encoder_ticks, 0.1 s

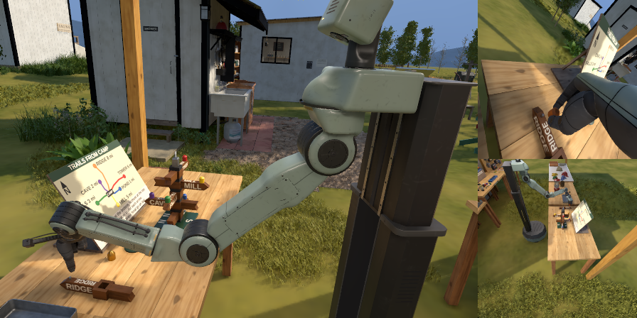R joints 3 41 66 -34 -87 58, 784 -146 99, 1 -3 -100, 41 -91 3, 7, tips 21 37 148, 22 72 150, 8 54 76, -14 52 67. Torso joints 568. Base. Camera 341 668 740, -8 -94 -33, -100 7 5
2084,2517,2795,1662,1057,2709,7,21,37,148,22,72,150,8,54,76,-14,52,67,568,0,0,2048

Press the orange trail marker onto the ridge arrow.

2084,2520,2808,1662,1043,2700,0,24,54,143,24,56,145,8,53,76,-14,52,67,547,0,0,2048
